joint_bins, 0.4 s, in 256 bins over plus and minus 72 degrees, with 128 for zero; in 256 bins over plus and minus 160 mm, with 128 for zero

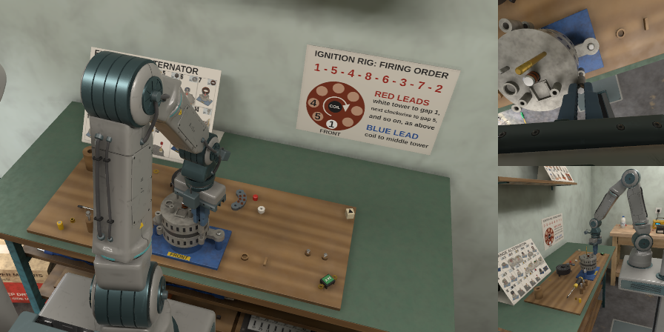R joints -13 9 -18 139 5 33 5, 375 -24 162, 0 0 -100, -26 -97 0, 9. Torso joints 588. Base. Camera -416 -314 1087, 73 17 -67, 26 -96 4

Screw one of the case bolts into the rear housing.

128 128 128 128 128 128 128 44 128 128 128 128
